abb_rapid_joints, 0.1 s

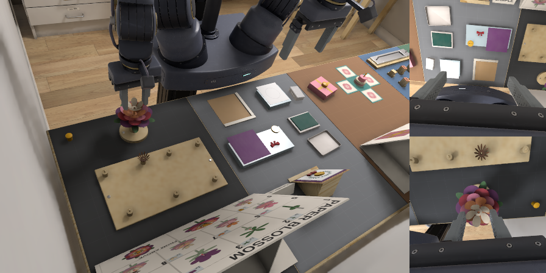R joints 31 -2 -3 129 -24 44 -19, 257 -380 124, 0 0 -100, 1 -100 0, 42. L joints -44 24 -2 88 -14 82 46, 377 -5 308, 0 0 -100, 0 -100 0, 110. Torso joints 502. Base. Camera 753 -570 677, -47 43 -77, 47 86 20
T_ROB_R: MoveAbsJ [31.0,-2.0,-3.4,128.8,-24.1,44.2,-19.0], vmax, fine, tool0;
T_ROB_R: g_MoveTo 42.2;
T_ROB_L: MoveAbsJ [-43.8,24.3,-2.0,87.7,-14.1,82.0,45.6], vmax, fine, tool0;
T_ROB_L: g_MoveTo 110.0;
Set_torso [501.7];
Set_base [0.0,0.0,0.0];

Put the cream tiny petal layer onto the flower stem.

T_ROB_R: MoveAbsJ [31.0,-1.2,-3.3,128.7,-24.7,44.1,-18.3], vmax, fine, tool0;
T_ROB_R: g_MoveTo 40.0;
Set_base [-0.1,0.0,0.0];
